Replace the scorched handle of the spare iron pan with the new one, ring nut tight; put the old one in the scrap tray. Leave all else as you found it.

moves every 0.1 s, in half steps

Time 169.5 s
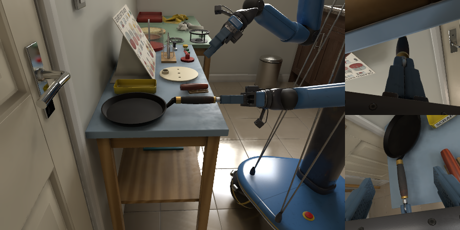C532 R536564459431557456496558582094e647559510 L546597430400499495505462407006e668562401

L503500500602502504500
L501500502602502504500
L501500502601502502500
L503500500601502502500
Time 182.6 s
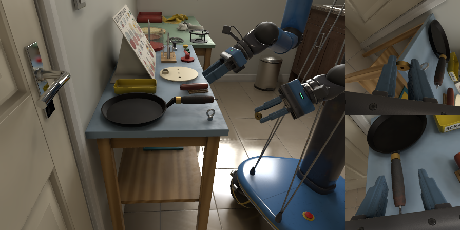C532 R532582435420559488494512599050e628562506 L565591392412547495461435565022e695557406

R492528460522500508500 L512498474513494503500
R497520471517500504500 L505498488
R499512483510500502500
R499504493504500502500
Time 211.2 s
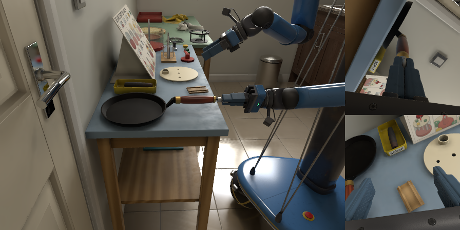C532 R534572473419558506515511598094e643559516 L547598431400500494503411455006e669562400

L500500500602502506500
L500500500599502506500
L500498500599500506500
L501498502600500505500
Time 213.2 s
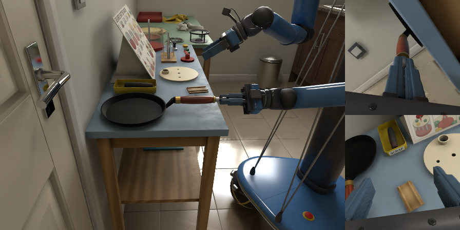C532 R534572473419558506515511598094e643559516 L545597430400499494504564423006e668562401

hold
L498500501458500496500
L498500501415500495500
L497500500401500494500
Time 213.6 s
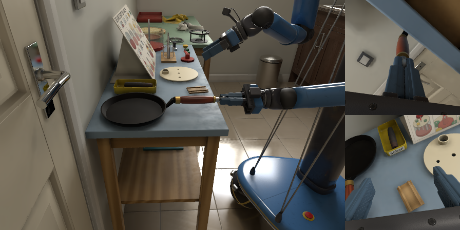C532 R534572473419558506515511598094e643559516 L545597431400499494505545411006e668562401

L497500500401500494500
L499500498400498495500
L500502500400498495500
R500500500 L498500501400498495500
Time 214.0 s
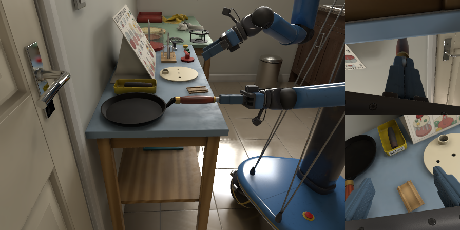C532 R534572473419558506515511598094e643559516 L545597431400499494506462408006e668562401

L499500498398500494500
L499500498398500494500
L499500498400498495500
L498500501401498494500
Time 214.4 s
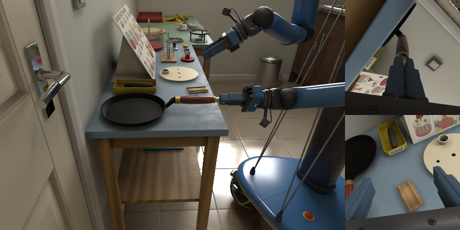C532 R534572473419558506515511598094e643559516 L545597430400499495503408460006e668562401

L498500501401498494500
L499500498400498495500
L499500498400500495500
L499500498400500495500
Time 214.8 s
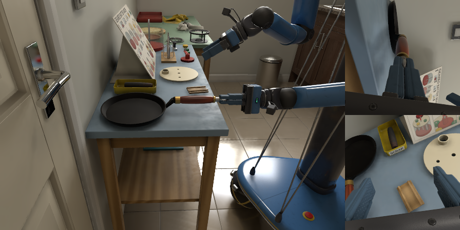C532 R534572473419558506515511598094e643559516 L545597431400500495498406535006e668562401

L499500498400498495500
L500500500400498495500
L500500500400498495500
L499500498400500495500
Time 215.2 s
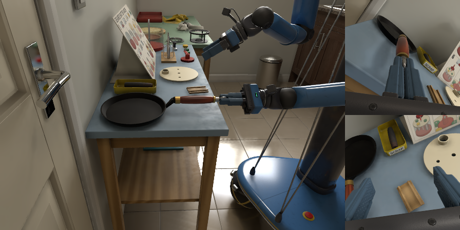C532 R534572473419558506515511598094e643559516 L545598431400500494495456590006e668562401

L499500498407500497500
L503500500442500499500
L504498502
L506498501496500501500
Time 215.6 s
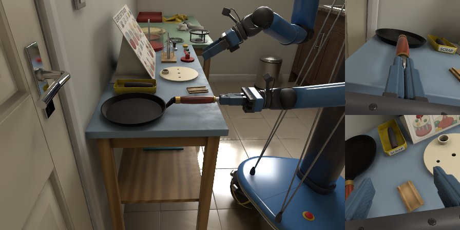C532 R534572473419558506515511598094e643559516 L545598430400500494494500600006e668562401

L508498501
hold
hold
L501498502501500502500
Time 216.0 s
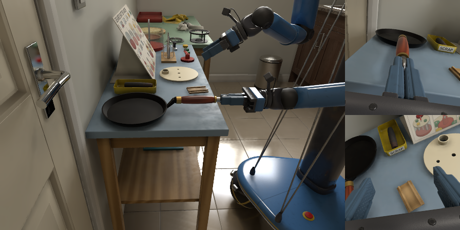C532 R534572473419558506515511598094e643559516 L546598430400500494494501600006e668562401

hold
L500500500501500502532
hold
L500498500504500502500
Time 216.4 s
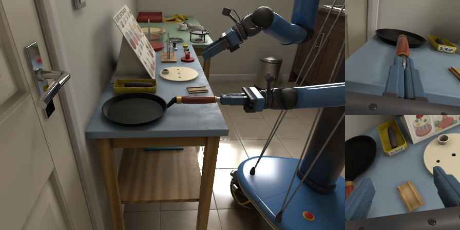C532 R534572473419558506515511598094e643559516 L546598431400500494494500600006e668562401

L500498500525500502500
L500498500549500503500
L500500500578500506500
L500500500599500506500
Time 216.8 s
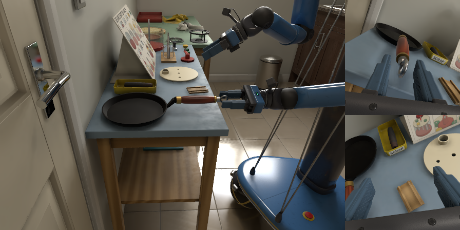C532 R534572473419558506515511598094e643559516 L546598430400500494494473596038e668562401

L498498501607500507500
L500498500609502506500
L500500500609502506500
L500500500609500506500
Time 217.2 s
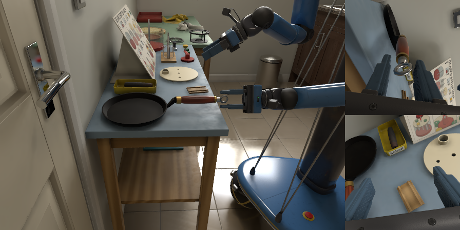C532 R534572473419558506515511598094e643559516 L546598431400499494499407537038e668562401

L500500500609500506500
L500500500609500506500
L500500500609502506500
L500498500609502506500
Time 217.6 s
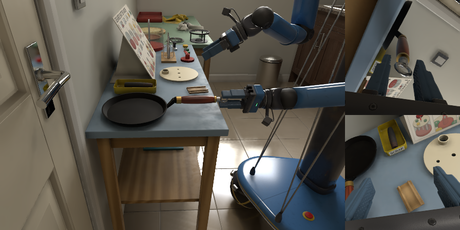C532 R534572473419558506515511598094e643559516 L546598431400499494503410456038e668562401

L502500499609500506500
L500500500609500506462
L500500500609502506500
L500498500602500506500
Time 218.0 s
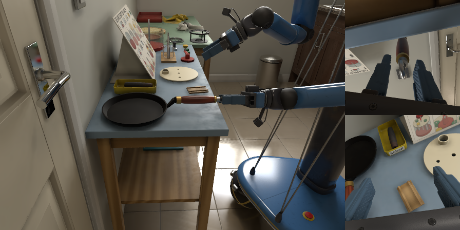C532 R534572473419558506515511598094e643559516 L546598431400499494506472404031e668562401

L500500500562500503500
L500500500521500501500
hold
hold
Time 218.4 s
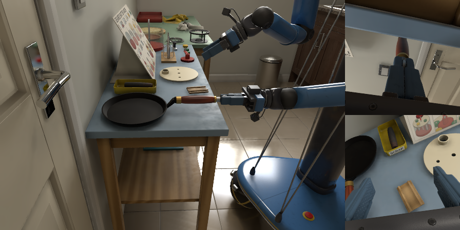C532 R534572473419558506515511598094e643559516 L546597431400499494506500400006e668562401

hold
hold
hold
hold
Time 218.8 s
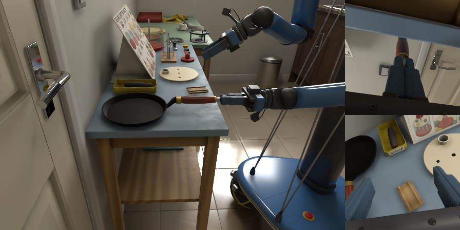C532 R534572473419558506515511598094e643559516 L546597431400499494506500400006e668562401

hold
L500500500453500497500
L500500500407500494500
L500500500393500493500
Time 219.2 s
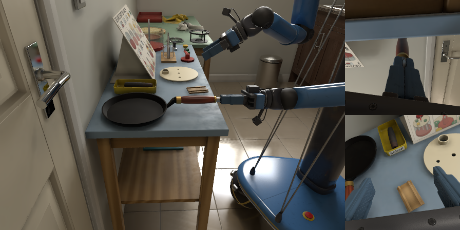C532 R534572473419558506515511598094e643559516 L546597430400500494506466406006e668562401

L500500500391500494500
L500500500391498494500
L500500500391498494500
L500500500391498494500
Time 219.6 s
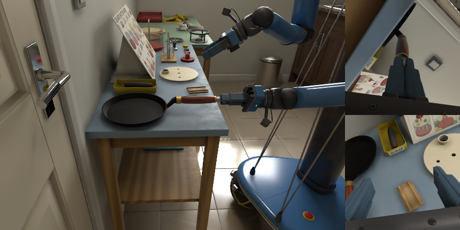C532 R534572473419558506515511598094e643559516 L546597431400500494503412452006e668562401

L500500500391500494500
L500500500391500494500
L500500500391498494500
L500500500391498494500
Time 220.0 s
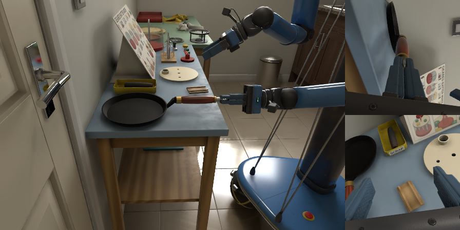C532 R534572473419558506515511598094e643559516 L546597431400500494498406533006e668562401

L499500498391500494500
L499500498390500496500
L500500500394498495532
L500500500412498495500
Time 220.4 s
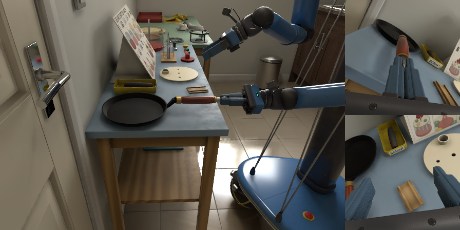C532 R534572473419558506515511598094e643559516 L546598431400500494495470595006e668562401

L500500500441500497500
L500498500490500501500
L500498500538500502500
L500498500576500504500
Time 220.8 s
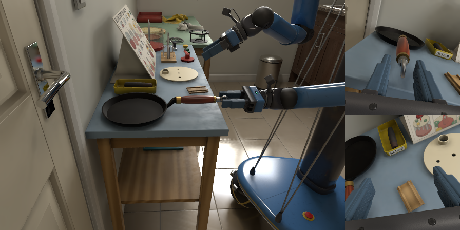C532 R534572473419558506515511598094e643559516 L546598430400500494494487599038e668562401

L500500500599500506500
L500500500607500507500
L500500500610502507500
L500498500609502506500
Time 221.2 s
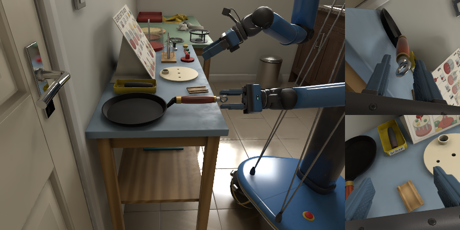C532 R534572473419558506515511598094e643559516 L546598431400499494498417555038e668562401

L500500500609500506500
L500500500609500506500
L500500500609502506500
L500500500609502506500
